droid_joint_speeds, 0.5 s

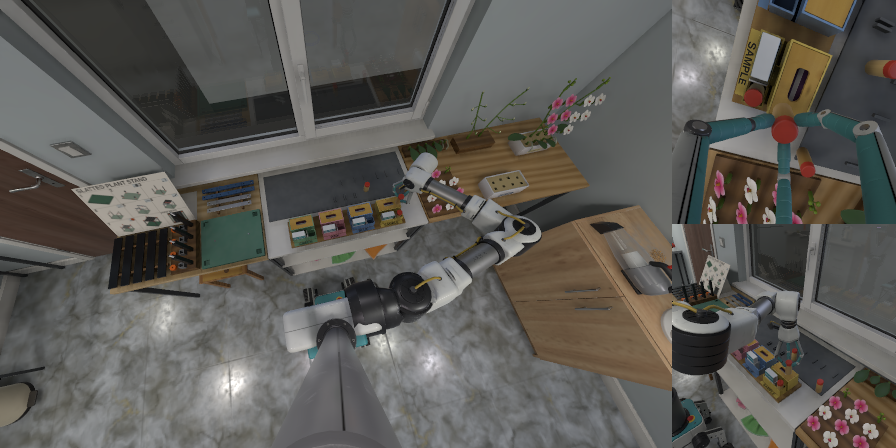R joints 77 80 -91 115 79 -74 47, 481 -457 928, 8 0 -100, 98 -18 8, 25, tips 0 -18 200, 17 10 200, -17 10 200. Torso joints 431. Base. Camera 36 -25 1930, 35 -7 -93, -22 -97 -1

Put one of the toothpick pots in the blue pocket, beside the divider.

[-0.07, -0.18, -0.03, 0.42, -0.21, -0.09, 0.61, 0.94, 0.000, 0.000, 0.000, 0.000, 0.000, 0.000, 0.000, 0.000, 0.000, 0.000, 0.000, 0.000, 0.000]
